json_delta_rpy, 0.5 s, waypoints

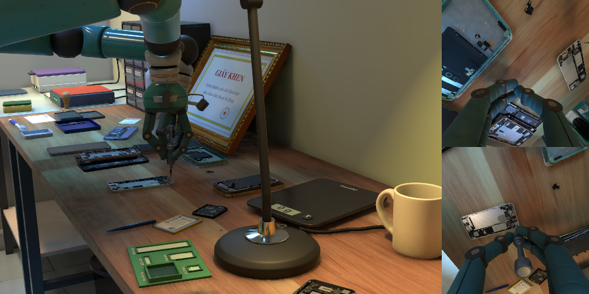R 511 -109 73, 0 0 -100, 94 -33 0, 3, tips 0 -9 145, 12 9 146, -12 13 146. L 563 42 38, -28 -12 -95, -70 -65 29, 0, tips 0 6 145, 12 -4 146, -12 -3 146. Base. Camera 71 -1256 391, 43 87 -25, 89 -45 -2

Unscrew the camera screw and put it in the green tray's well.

{"right": {"position": {"x": 3.6, "y": -1.8, "z": 0.0}, "rotation": {"roll": 0.6, "pitch": 0.1, "yaw": -58.7}, "grip": 0.00, "thumb": {"thumb_x": 0.0, "thumb_y": 20.3, "thumb_z": -10.5}, "index": {"index_x": 0.0, "index_y": -10.1, "index_z": -4.3}, "middle": {"middle_x": 0.0, "middle_y": -21.9, "middle_z": -10.4}}, "left": {"position": {"x": 0.0, "y": 0.1, "z": -0.5}, "grip": 0.01, "thumb": {"thumb_x": 0.0, "thumb_y": -1.8, "thumb_z": -0.7}, "index": {"index_x": 0.0, "index_y": 1.5, "index_z": -0.8}, "middle": {"middle_x": 0.0, "middle_y": 1.6, "middle_z": -0.5}}, "base": {"forward": -0.4, "left": 0.2, "turn_left": 0.0}}
